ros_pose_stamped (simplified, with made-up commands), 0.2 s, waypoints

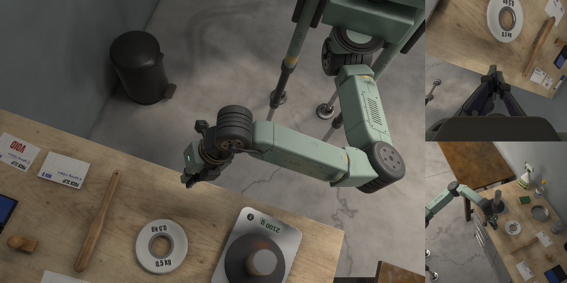R 712 -283 1039, 27 -34 -90, 46 -78 43, 0. Camera 898 -144 1883, -33 -13 -94, -34 94 -1
pose: {position: {x: 0.7116, y: -0.2831, z: 1.0395}, orientation: {x: 0.939, y: 0.261, z: 0.085, w: 0.206}}
gripper: {position: 0.0000}

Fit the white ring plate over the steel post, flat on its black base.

pose: {position: {x: 0.7634, y: -0.2825, z: 1.0235}, orientation: {x: 0.936, y: 0.266, z: 0.090, w: 0.214}}
gripper: {position: 0.0002}
